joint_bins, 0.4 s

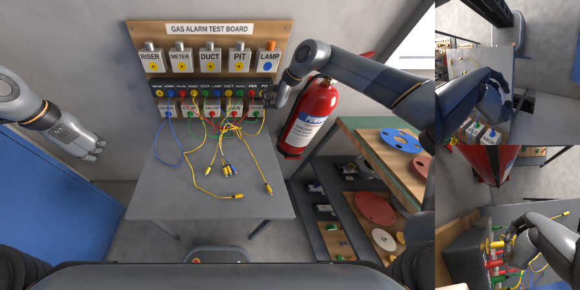R joints 75 68 -69 75 -72 74 -24, 665 -190 936, 55 64 -54, -43 -33 -84, 0, tips 16 36 108, 24 51 109, 6 44 69, -13 41 61. L joints 82 127 -82 125 -66 70 56, 407 372 955, 62 30 -73, 44 63 64, 6, tips 18 -30 108, 25 -62 109, 6 -44 75, -13 -40 67. Torso joints 530. Base. Head 0 50. Camera 126 0 1281, 65 0 -76, 0 -100 0

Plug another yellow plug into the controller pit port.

128 131 129 131 127 126 130 1 128 129 127 127 127 128 128 128 128 128 128 128 128 128 128 128 128 128 128 18 128 128 128 128 128 128 128 128 128 128 128 128 128 128 128 128 128 128
